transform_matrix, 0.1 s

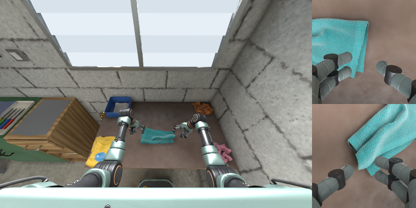R 473 -167 84, -1 45 -89, 56 74 37, 29, tips 0 -23 145, 12 23 146, -12 23 146. L 488 135 93, -4 -21 -98, 7 97 -21, 34, tips 0 26 145, 12 -24 147, -12 -25 147. Base. Head 0 50. Camera 131 0 858, 64 0 -77, 0 -100 0
right matrix: -0.829 0.560 -0.014 0.473 0.494 0.743 0.452 -0.167 0.263 0.368 -0.892 0.084; gripper: 0.029; thumb: 0.000 -0.023 0.145; index: 0.012 0.023 0.146; middle: -0.012 0.023 0.146
left matrix: -0.997 0.070 -0.036 0.488 0.076 0.975 -0.210 0.135 0.020 -0.212 -0.977 0.093; gripper: 0.034; thumb: 0.000 0.026 0.145; index: 0.012 -0.024 0.147; middle: -0.012 -0.025 0.147
base: 0.000 0.000 0.000
head: 0.001 0.874

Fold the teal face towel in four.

right matrix: -0.886 0.463 -0.025 0.474 0.393 0.779 0.488 -0.171 0.246 0.423 -0.872 0.076; thumb: 0.000 -0.024 0.145; middle: -0.012 0.023 0.147
left index: 0.012 -0.025 0.147; middle: -0.012 -0.024 0.147
head: 0.001 0.872
